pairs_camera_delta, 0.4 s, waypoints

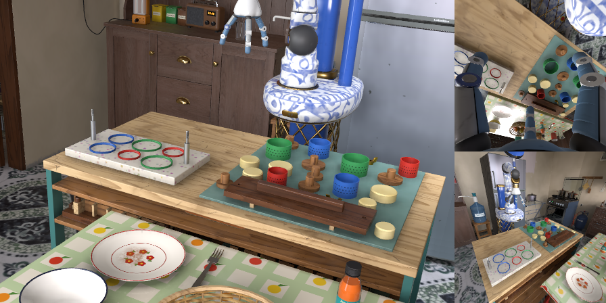R 58 -348 1796, -6 93 38, 90 21 -39, 142, tips 0 -82 147, 71 41 147, -71 41 147. Base. Camera 698, 6 -92 -38

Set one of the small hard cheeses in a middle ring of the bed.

position x=+0 y=+0 z=+0 | base forward=+0 left=+88 turn_left=+0.0
